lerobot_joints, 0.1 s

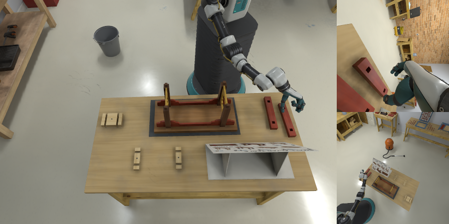R joints 61 -1 50 -155 60 95, 761 -59 83, 57 -22 -79, 36 93 0, 64, tips 15 7 125, 24 86 126, 6 86 126, -10 40 66, -21 39 60. Torso joints 258. Base. Camera 1126 -850 1156, -50 15 -85, 38 92 -6
{"j1.pos": 61.2, "j2.pos": -1.1, "j3.pos": 49.7, "j4.pos": -155.0, "j5.pos": 60.1, "j6.pos": 94.6, "grip.pos": 67, "thumb_x.pos": 14.9, "thumb_y.pos": 7.1, "thumb_z.pos": 124.5, "index_x.pos": 24.0, "index_y.pos": 85.6, "index_z.pos": 125.7, "middle_x.pos": 6.3, "middle_y.pos": 86.3, "middle_z.pos": 125.7, "ring_x.pos": -9.9, "ring_y.pos": 39.9, "ring_z.pos": 65.8, "little_x.pos": -21.4, "little_y.pos": 38.8, "little_z.pos": 59.6, "t1.pos": 258.3, "forward.pos": 0.0, "left.pos": 0.0, "turn_left.pos": 0.0}

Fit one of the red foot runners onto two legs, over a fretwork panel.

{"j1.pos": 60.4, "j2.pos": -1.3, "j3.pos": 45.9, "j4.pos": -154.0, "j5.pos": 55.9, "j6.pos": 92.5, "grip.pos": 67, "thumb_x.pos": 15.0, "thumb_y.pos": 7.2, "thumb_z.pos": 124.5, "index_x.pos": 24.1, "index_y.pos": 85.8, "index_z.pos": 125.7, "middle_x.pos": 6.3, "middle_y.pos": 86.5, "middle_z.pos": 125.8, "ring_x.pos": -10.0, "ring_y.pos": 39.9, "ring_z.pos": 65.8, "little_x.pos": -20.9, "little_y.pos": 39.2, "little_z.pos": 58.9, "t1.pos": 258.3, "forward.pos": 0.0, "left.pos": 0.1, "turn_left.pos": 0.0}
